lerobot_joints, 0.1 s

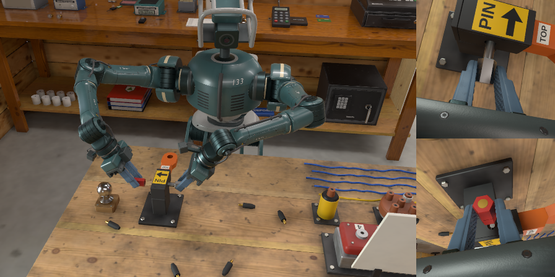R joints 120 45 -126 81 -36 69 -74, 525 -210 107, -2 53 -85, -100 -4 0, 25. L joints 106 17 -103 78 127 -54 -36, 518 -68 107, 2 -59 -81, -100 -4 0, 23. Torso joints 245. Base. Camera 1384 143 908, -81 -12 -58, -15 99 1
{"right_j1.pos": 120.0, "right_j2.pos": 45.5, "right_j3.pos": -126.2, "right_j4.pos": 80.7, "right_j5.pos": -35.9, "right_j6.pos": 68.9, "right_j7.pos": -74.0, "right_grip.pos": 23, "left_j1.pos": 105.6, "left_j2.pos": 16.9, "left_j3.pos": -103.2, "left_j4.pos": 78.1, "left_j5.pos": 127.0, "left_j6.pos": -54.3, "left_j7.pos": -36.4, "left_grip.pos": 21, "t1.pos": 244.6, "forward.pos": 0.0, "left.pos": 0.0, "turn_left.pos": 0.0}

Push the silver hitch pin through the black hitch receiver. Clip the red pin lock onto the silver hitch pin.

{"right_j1.pos": 120.1, "right_j2.pos": 45.4, "right_j3.pos": -126.1, "right_j4.pos": 80.8, "right_j5.pos": -35.9, "right_j6.pos": 68.8, "right_j7.pos": -73.8, "right_grip.pos": 13, "left_j1.pos": 105.7, "left_j2.pos": 14.3, "left_j3.pos": -103.4, "left_j4.pos": 76.2, "left_j5.pos": 127.4, "left_j6.pos": -53.7, "left_j7.pos": -35.9, "left_grip.pos": 12, "t1.pos": 244.7, "forward.pos": 0.0, "left.pos": 0.0, "turn_left.pos": 0.0}
